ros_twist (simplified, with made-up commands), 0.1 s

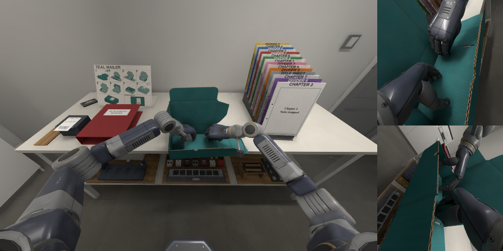R 588 -121 816, 47 15 -87, 14 96 24, 0, tips 12 44 123, 20 58 125, 4 56 124, -12 55 121, -28 55 109. L 560 4 817, 1 -1 -100, -73 68 -1, 59, tips 15 -9 124, 21 -83 125, 4 -84 125, -12 -85 121, -28 -87 109. Base. Head 0 41. Camera 110 1 1330, 76 0 -66, 0 -100 0

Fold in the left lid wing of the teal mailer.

right_twist: {linear: {x: -0.001, y: -0.001, z: 0.014}, angular: {x: 0.00, y: 0.00, z: 0.00}}
right_gripper: {position: 0.000}
right_thumb: {thumb_x: -0.018, thumb_y: -0.066, thumb_z: 0.027}
right_index: {index_x: -0.001, index_y: 0.044, index_z: 0.014}
right_middle: {middle_x: 0.002, middle_y: 0.025, middle_z: 0.014}
right_ring: {ring_x: -0.002, ring_y: 0.008, ring_z: 0.009}
right_little: {little_x: 0.000, little_y: 0.000, little_z: 0.000}
left_twist: {linear: {x: 0.000, y: 0.000, z: 0.000}, angular: {x: 0.00, y: 0.00, z: 0.00}}
left_gripper: {position: 0.061}
left_thumb: {thumb_x: 0.000, thumb_y: 0.000, thumb_z: 0.000}
left_index: {index_x: 0.000, index_y: 0.000, index_z: 0.000}
left_middle: {middle_x: 0.000, middle_y: 0.000, middle_z: 0.000}
left_ring: {ring_x: 0.000, ring_y: 0.000, ring_z: 0.000}
left_little: {little_x: 0.000, little_y: 0.000, little_z: 0.000}
cmd_vel: {linear: {x: 0.000, y: 0.000}, angular: {z: 0.00}}
head: {pan: 0.00, tilt: 0.00}
